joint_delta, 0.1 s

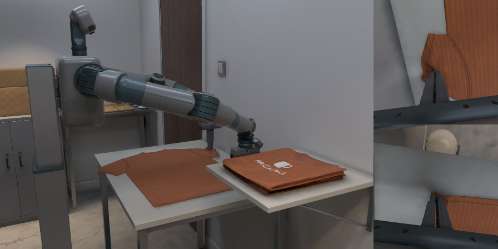R joints 77 42 -100 73 85 -68 -57, 687 -360 818, 1 0 -100, -100 0 -1, 5. L joints 82 10 -114 45 -78 66 -56, 776 134 831, 0 0 -100, -100 0 0, 3. Torso joints 775. Base. Camera -120 -1531 1411, 40 89 -23, 91 -41 -1

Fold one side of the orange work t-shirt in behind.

R508522500546478510530495 L535529498577496509543503
